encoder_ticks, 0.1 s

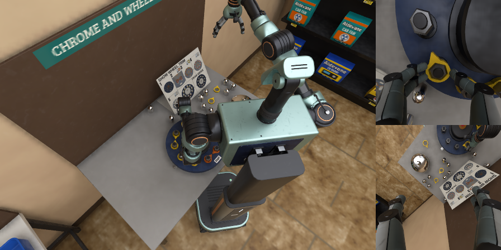R joints 110 -21 5 8 -114 -67, 622 -9 594, 0 0 -100, 0 100 0, 126, tips 0 -75 146, 12 74 147, -12 74 147. L joints -1 3 102 3 -101 -14, 413 252 74, 0 0 -100, -97 25 0, 42, tips 0 30 145, 12 -29 146, -12 -28 146. Torso joints 848. Base. Camera -301 327 1292, 50 -7 -87, -13 -99 0
3301,1809,2110,2136,749,1285,126,0,-75,146,12,74,147,-12,74,147,2038,2080,3213,2081,895,1890,42,0,30,145,12,-29,146,-12,-28,146,848,0,0,2048

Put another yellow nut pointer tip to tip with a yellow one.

3298,1809,2116,2134,746,1285,126,0,-75,146,12,74,147,-12,74,147,2037,2078,3183,2079,928,1888,27,0,18,142,12,-20,144,-12,-20,144,848,0,0,2048
